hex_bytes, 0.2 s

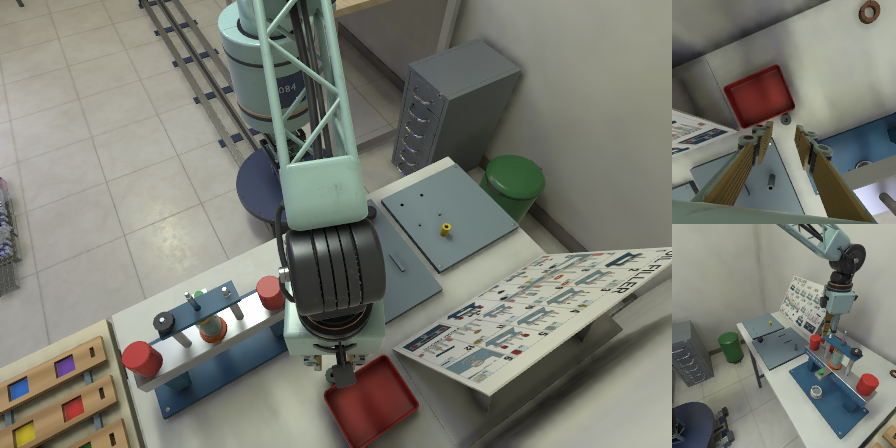R 0 677 177, 0 100 0, -100 0 -2, 45. Base. Camera 764, 0 83 56, 100 0 0

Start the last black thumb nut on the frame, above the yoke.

81880A8528007FD630BF1800800800
